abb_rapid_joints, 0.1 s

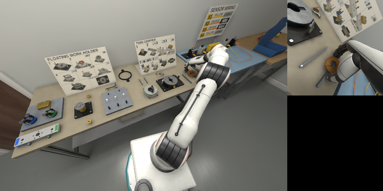R joints 49 48 56 15 69 -113, 638 -512 878, 4 -23 -97, 90 44 -7, 88, tips 22 12 177, 34 121 178, 9 121 178, -14 57 94, -30 55 85. Torso joints 418. Base. Camera 15 136 1478, 60 -15 -78, -24 -97 0
MoveAbsJ [49.1,48.4,56.4,15.1,69.3,-112.8], vmax, fine, tool0;
g_MoveTo 88.3;
Set_thumb [21.6,11.6,176.7];
Set_index [33.8,121.2,178.0];
Set_middle [8.6,121.3,177.7];
Set_ring [-14.1,56.9,93.7];
Set_little [-30.4,55.4,84.6];
Set_torso [417.8];
Set_base [0.0,0.0,0.0];

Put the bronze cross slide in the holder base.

MoveAbsJ [49.1,48.3,56.4,15.0,69.2,-112.8], vmax, fine, tool0;
g_MoveTo 82.2;
Set_thumb [21.6,16.6,176.7];
Set_index [34.0,116.1,178.0];
Set_middle [8.6,116.3,177.7];
Set_ring [-14.2,57.8,93.5];
Set_little [-29.5,55.5,84.6];
